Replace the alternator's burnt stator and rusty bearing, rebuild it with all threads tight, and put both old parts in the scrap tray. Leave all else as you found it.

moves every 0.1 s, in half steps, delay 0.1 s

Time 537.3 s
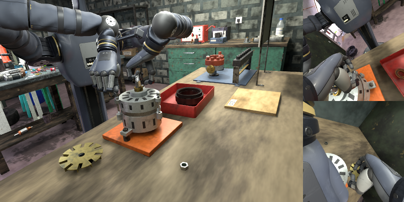C522 R467545386500600500497500400006t517532606i518562608m506544574r490541566l479539560e397481378 L487548413500600501591501458006t518468606i518438608m507456574r490460566l479461560e533504472

R511482490500470500500 L500472513500462500500e526488542
R511490490499464498500 L501472515500464500500e525484544
R510494492499462498500 L504474518500464500500e523484547
R512494491500462500500 L503474520500464500500e522482549
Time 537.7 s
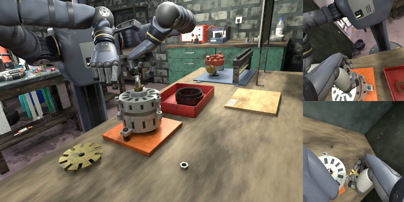C522 R470541384500600500519500402006t517532606i518562608m506544574r490541566l479539560e391480377 L488542415500600501599500485006t518468606i518438608m507456574r490460566l479461560e538500481

R511496490500462500500 L505476519500464500500e520482550
R512496487500462500500 L508478516500464500500e518482549
R512498487502462499500 L512478515500462500500
R515498488502464499500 L514480514500462500500
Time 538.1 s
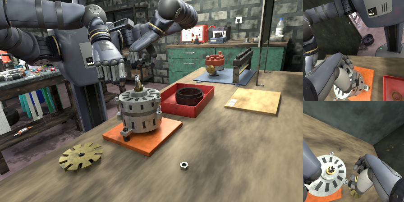C522 R472539381500600500546500411006t517532606i518562608m506544574r490541566l479539560e385483375 L489536419500600500599500513006t518468606i518438608m507456574r490460566l479461560e542496491

R515496488499464498500 L515482512500464500500
R514496491499462498500 L519482510500464500500
R513498489500462500500 L522484509500464500500e508484546
R514498491500462500500 L526486508500464500500e506482545
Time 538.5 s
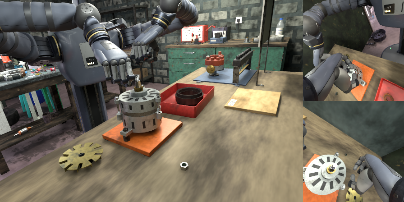C522 R476539379500600500569500428006t517532606i518562608m506544574r490541566l479539560e380487374 L492532422500600500592500540006t518468606i518438608m507456574r490460566l479461560e545493501

R514498493499462498500 L527488505500464500500e503486539
R514498493500462500500 L529488504500464500500e503488539
R514498493500464500500 L529486504500464500500e501486538
R513498495499464498500 L529488504500464500500
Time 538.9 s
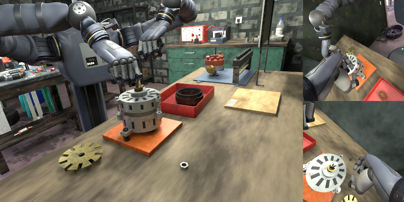C522 R479539377500600500587500451006t517532606i518562608m506544574r490541566l479539560e378490373 L498529423500600500577500564006t518468606i518438608m507456574r490460566l479461560e546490510

R514500497500462500500 L529488504500462500500
R516498496500462500500e505512496 L529488504499462498500
R516500498500462500500e509512497 L529488504499464498500
R517498500500462500500e511516496 L529488504500464500500
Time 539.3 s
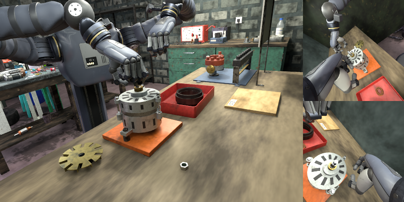C522 R482538376500600500597500477006t517532606i518562608m506544574r490541566l479539560e379493372 L505527424500600500556500583006t518468606i518438608m507456574r490460566l479461560e545487518

R515500501500462500500e518518496 L529488504500464500500
R516500503500462500500 L529488504500464500500
R516502503500462500500 L529488504500464500500
R518500502499462498500 L529488504500462500500
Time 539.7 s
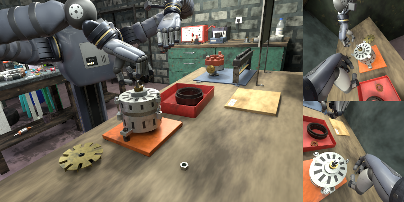C522 R486538376500600500600500506006t517532606i518562608m506544574r490541566l479539560e383497371 L511524425500600500531500595006t518468606i518438608m507456574r490460566l479461560e545484523

R519500506499462498500 L529488504499462498500
R517500507500462500500 L529488504499464498500e490480514
R517502507500462500500 L527488505500464500500e489478510
R518502508500462500500 L527486505500464500500
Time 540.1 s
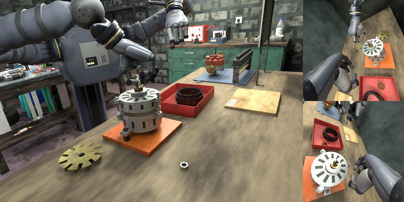C522 R490538377500600500594499534006t517532606i518562608m506544574r490541566l479539560e390501371 L518522426500600499503501600006t518468606i518438608m507456574r490460566l479461560e543481527

R518502508500462500500 L529488504502464499500
R518500508500464500500 L531488504502462499500
R518502508498464501500 L529488502500464500500
R518502508498462501500e546498515 L524488502499468498500
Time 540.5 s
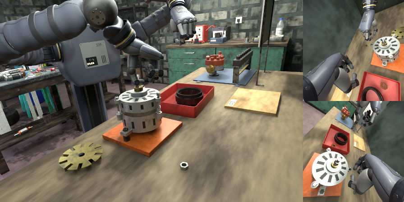C522 R494538379500600501581499559006t517532606i518562608m506544574r490541566l479539560e399505372 L524519427500600500475500597006t518468606i518438608m507456574r490460566l479461560e541478528

R516502509500462500500 L516494503499480498500
R515502507500462500500
R515504507500462500500
R513508506500464500500
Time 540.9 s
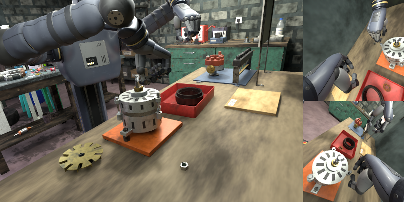C522 R497539381500600500560499580006t517532606i518562608m506544574r490541566l479539560e410505376 L528517428500600499460501592006t518468606i518438608m507456574r490460566l479461560e540476528

R510518505500476500500
R510526505500488500500
R505518502
R502506499498498501500
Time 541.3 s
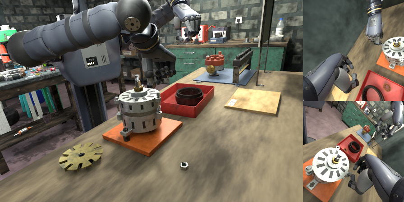C522 R500543382500600501544499590006t517532606i518562608m506544574r490541566l479539560e419507379 L528517428500600499460501592006t518468606i518438608m507456574r490460566l479461560e540476528

hold
R501500502
hold
hold
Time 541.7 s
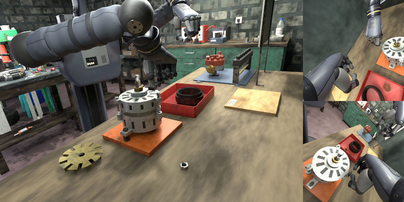C522 R500543382500600500543500590006t517532606i518562608m506544574r490541566l479539560e419508380 L528517428500600499460501592006t518468606i518438608m507456574r490460566l479461560e541476528

R500512500
R500524500
R501530502
R501526502
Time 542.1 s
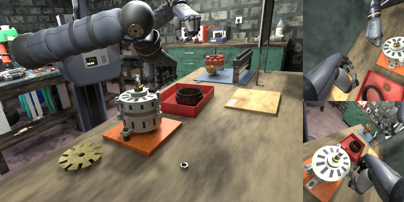C522 R500546382500600500543500590006t517532606i518562608m506544574r490541566l479539560e419509379 L528517428500600499460501592006t518468606i518438608m507456574r490460566l479461560e541476528

R500516500
hold
hold
hold
